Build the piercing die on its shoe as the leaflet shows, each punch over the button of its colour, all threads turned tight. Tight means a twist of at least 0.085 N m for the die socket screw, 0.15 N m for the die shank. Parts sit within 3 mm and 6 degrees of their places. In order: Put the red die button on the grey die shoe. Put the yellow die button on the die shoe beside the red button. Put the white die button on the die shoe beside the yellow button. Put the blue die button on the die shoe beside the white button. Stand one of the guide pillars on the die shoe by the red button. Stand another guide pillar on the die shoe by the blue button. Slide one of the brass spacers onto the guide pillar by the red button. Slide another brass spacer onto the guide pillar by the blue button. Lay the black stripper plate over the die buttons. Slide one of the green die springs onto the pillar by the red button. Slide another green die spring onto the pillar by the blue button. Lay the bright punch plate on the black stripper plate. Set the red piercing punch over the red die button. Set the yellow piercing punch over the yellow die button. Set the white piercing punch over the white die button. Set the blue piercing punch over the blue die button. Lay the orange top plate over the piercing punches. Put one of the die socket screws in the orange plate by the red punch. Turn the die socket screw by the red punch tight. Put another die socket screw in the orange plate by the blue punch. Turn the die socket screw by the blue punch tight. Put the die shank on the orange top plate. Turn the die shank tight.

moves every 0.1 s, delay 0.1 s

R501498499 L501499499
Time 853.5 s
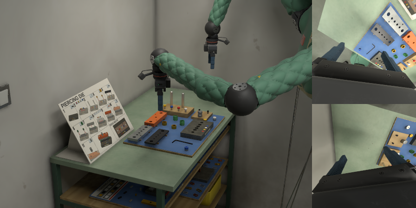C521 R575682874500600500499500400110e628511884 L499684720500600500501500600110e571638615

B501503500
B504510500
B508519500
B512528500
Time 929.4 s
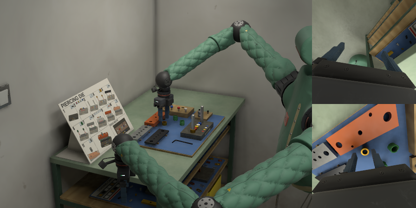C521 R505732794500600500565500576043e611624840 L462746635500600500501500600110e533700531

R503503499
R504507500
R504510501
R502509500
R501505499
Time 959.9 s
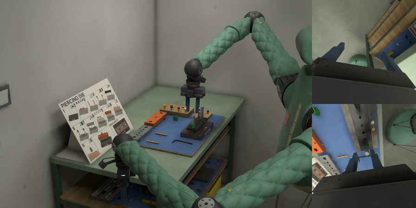C521 R538707762500600500590500457037e631616842 L462746635500600500501500600110e533700532

R483511547
R483512549
R483512549
R483512549
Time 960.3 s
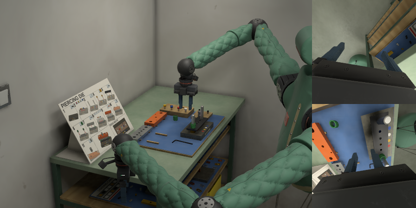C521 R530712783500600500590500457040e636626846 L462746636500600500501500600110e533700531

R483513549
R485514545501500501503
R487517540
R492521527
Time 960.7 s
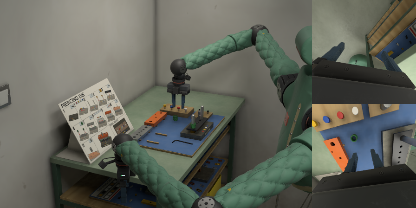C521 R523719803500600500590500457042e637634848 L462746635500600500501500600110e533700531

R497524515
R500520506
R501512501
R502505500500500500500
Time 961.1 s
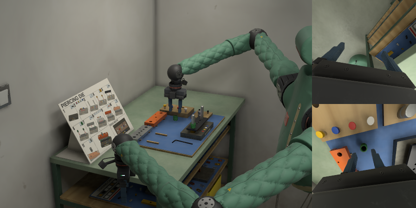C521 R520728809500600500590500457043e636637849 L462746636500600500501500600110e533700531

hold
R503498500
hold
hold
hold
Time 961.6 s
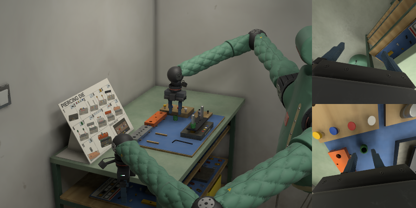C521 R520730809500600500590500457043e636638849 L462746635500600500501500600110e533700531

R504501501
R505505502
R504510502
R503512502
R503512501
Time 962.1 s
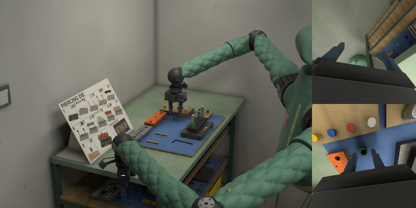C521 R521733809500600500590500457043e636639849 L462746635500600500501500600110e533700531

R503507500
hold
R503499500
R503498500500500500460
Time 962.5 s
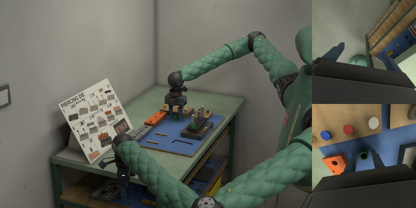C521 R521737810500600500591500457043e635641849 L462746636500600500501500600110e533700531

R503498500500500500460
R502497500500501500460
hold
R503497500500500500475
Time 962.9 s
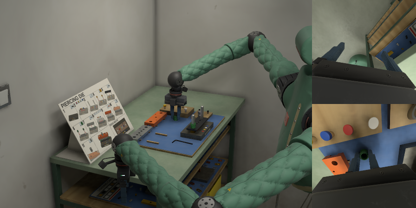C521 R521737810500600500590500457025e635641849 L462746635500600500501500600110e533700531

hold
hold
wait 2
R502498500
hold
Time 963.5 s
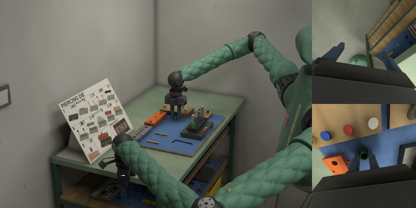C521 R521737810500600500590500457025e635641849 L462746635500600500501500600110e533700531

hold
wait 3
R504497500
hold
R503497500
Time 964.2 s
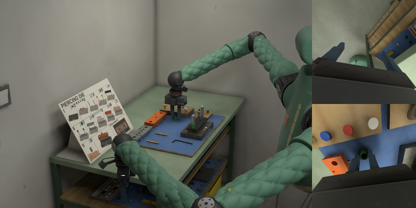C521 R521737810500600500590500457025e635641849 L462746635500600500501500600110e533700531

hold
hold
R503493500e494492498
R503486500
R506476497
